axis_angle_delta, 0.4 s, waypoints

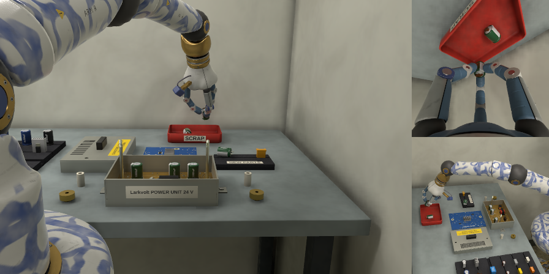R 809 -18 82, 44 0 -90, 72 61 35, 15, tips 0 -16 146, 12 7 145, -15 9 146. Base. Camera -151 -278 274, 93 25 -26, 26 -97 2

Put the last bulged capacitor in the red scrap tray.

position: -0.2 -0.2 -2.7; rotation: 0.65 -0.75 0.08 0.2; gripper: 0.0; thumb: 0.0 1.7 -0.9; index: -1.9 -1.0 -1.2; middle: 2.3 -1.6 -1.6
base: 0.0 0.0 0.0
